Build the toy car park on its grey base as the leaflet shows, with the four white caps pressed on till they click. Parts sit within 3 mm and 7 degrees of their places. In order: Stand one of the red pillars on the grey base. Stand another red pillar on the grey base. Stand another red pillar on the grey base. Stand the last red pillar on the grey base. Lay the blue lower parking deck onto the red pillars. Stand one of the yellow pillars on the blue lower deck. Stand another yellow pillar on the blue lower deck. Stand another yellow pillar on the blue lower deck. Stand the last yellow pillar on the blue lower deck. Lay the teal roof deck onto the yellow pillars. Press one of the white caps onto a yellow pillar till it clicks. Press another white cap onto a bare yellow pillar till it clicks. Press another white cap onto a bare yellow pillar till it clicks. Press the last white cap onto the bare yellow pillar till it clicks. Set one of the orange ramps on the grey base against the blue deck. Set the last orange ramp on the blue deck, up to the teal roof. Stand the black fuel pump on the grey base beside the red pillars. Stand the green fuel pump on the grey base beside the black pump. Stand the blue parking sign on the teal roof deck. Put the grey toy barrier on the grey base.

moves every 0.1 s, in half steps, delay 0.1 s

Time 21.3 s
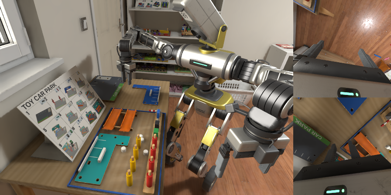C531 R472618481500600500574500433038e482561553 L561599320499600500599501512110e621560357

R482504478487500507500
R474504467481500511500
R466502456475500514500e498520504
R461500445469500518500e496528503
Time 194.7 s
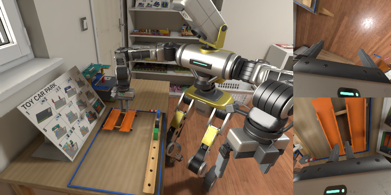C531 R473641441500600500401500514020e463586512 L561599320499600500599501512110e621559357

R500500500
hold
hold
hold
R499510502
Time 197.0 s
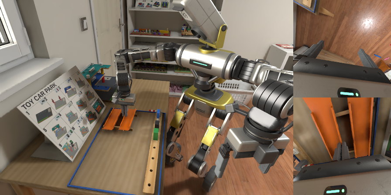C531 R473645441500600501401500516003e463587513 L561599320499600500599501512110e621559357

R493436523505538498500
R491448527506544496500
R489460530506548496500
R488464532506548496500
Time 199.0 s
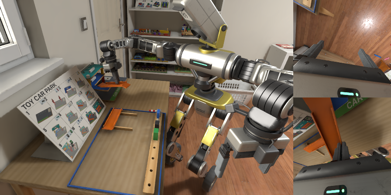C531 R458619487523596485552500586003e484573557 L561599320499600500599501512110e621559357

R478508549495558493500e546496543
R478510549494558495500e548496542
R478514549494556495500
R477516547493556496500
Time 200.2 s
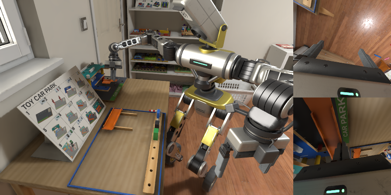C531 R444633517495591458599500488003e510571574 L561599320499600500599501512110e621559357

R498520504500502500500e500502500
Re500500500
hold
hold
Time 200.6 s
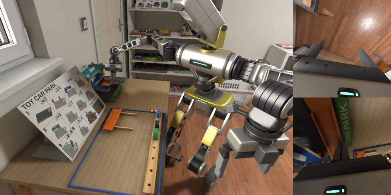C531 R444637518494590458599500486003e509571574 L561599320499600500599501512110e621559357

hold
R501504498
R501508498
R500510500
R500510500
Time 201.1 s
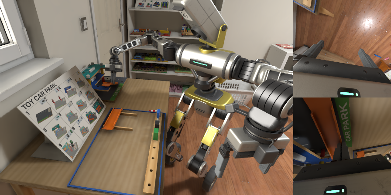C531 R444638518494590458599500486003e509571574 L561599320499600500599501512110e621559357

R500510500
R500508500
R500510500
R500510500
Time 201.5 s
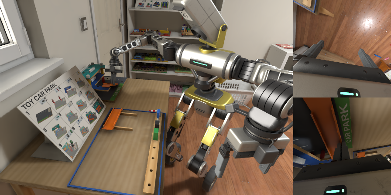C531 R444640518494590458599500486003e509571573 L561599320499600500599501512110e621559357

hold
hold
R500502500500500500511
hold
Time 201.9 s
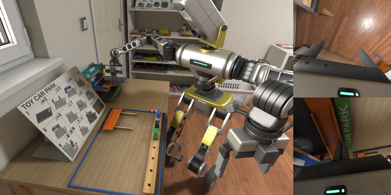C531 R444641518494590457599500486005e508571573 L561599320499600500599501512110e621559357

hold
hold
R500496500
R500482500
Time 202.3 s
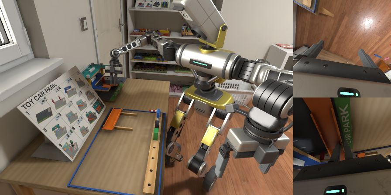C531 R444641518494590457599500486014e508571573 L561599320499600500599501512110e621559357

R501466498500498500500
R504454487503490499500
R509452478504480500500
R511462470507470499500
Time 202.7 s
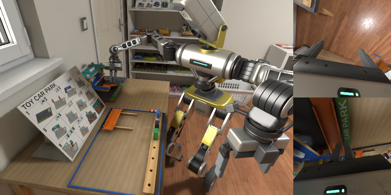C531 R445632515497591459600500493014e508570573 L561599320499600500599501512110e621559357

R512472466509464500500
R514480462511456501500e462508481
R515484461512448504500e456510476
R513486460512444504500e452512471
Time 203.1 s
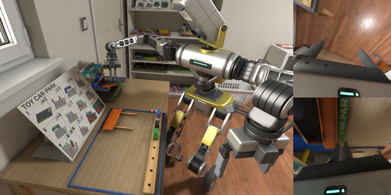C531 R447627508508594467597500525014e500571569 L561599320500600500599500512110e621559357

R514488458512444504500
R514490458511444505500
R514492458510442507500
R512496457509442509500
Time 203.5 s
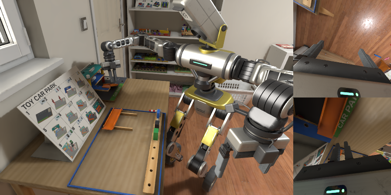C531 R450625499516597480578500563014e490573563 L561599320499600500599501512110e621559357

R512498457508444511500
R512500457508444511500
R511502456508444511506
R512506454505442512500
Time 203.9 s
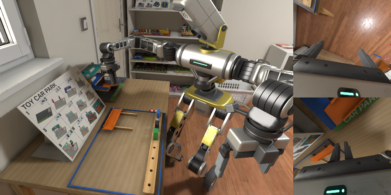C531 R452625489514599493545500589018e482575555 L561599320499600500599501512110e621559357

R510506453504442513500
R509506455502444514500
R507508454500444513500
R509510455500444513500
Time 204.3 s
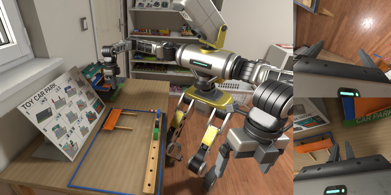C531 R454626480506600500504500600020e476577547 L561599320499600500599501512110e621559357

R510512453498442513500
R508512453498442513500
R509512451496444513500
R509514451494444513500
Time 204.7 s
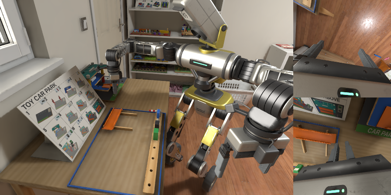C531 R456629469496600499462500593020e471579541 L561599320499600500599501512110e621559357

R511514452492442512500e488500479
R509514451491442509500
R509514451491444509500
R512516450489444508500
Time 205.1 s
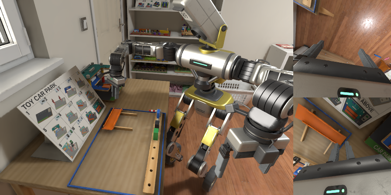C531 R457632459491599491427500569020e469580536 L561599320499600500599501512110e621559357

R513516451489442508500
R513516451487444507500
R513518451488446505500
R513520446489452504500
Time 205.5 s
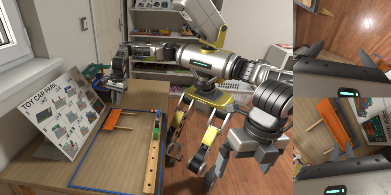C531 R460636448492597479406500533020e467582532 L561599320499600500599501512110e621559357

R514522445490462502500
R512520453493476501500
R511514465497488501500
R505508480
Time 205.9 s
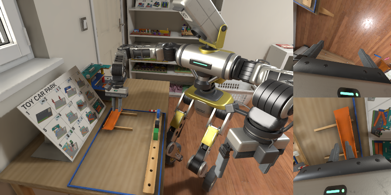C531 R462640438496596473401500514020e465585525 L561599320499600500599501512110e621559357

hold
hold
hold
hold
R501508503
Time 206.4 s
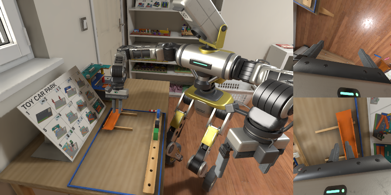C531 R463640437496596473401500514020e465586524 L561599320499600500599501512110e621559357

R501520503
R500532500
R500536500
R500532500
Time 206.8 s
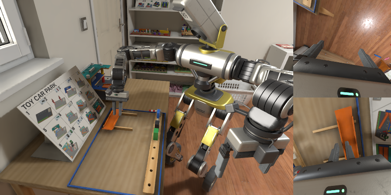C531 R463647438496596473401500514020e465587524 L561599320499600500599501512110e621559357

R500524500
R500512500
hold
hold
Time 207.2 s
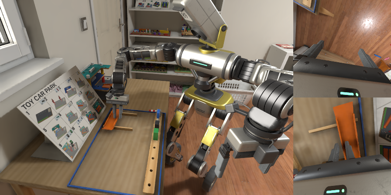C531 R463649437496596473401500514020e466588524 L561599320499600500599501512110e621559357

R500500500500500500480
hold
hold
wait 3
R499486502
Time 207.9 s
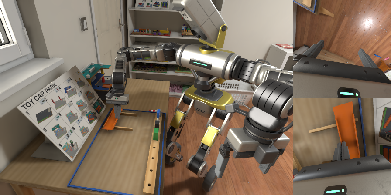C531 R463649437496596473401500514003e466588524 L561599320499600500599501512110e621559357

R498472508
R495464529
R491460549504500500500
R485454575510500498500
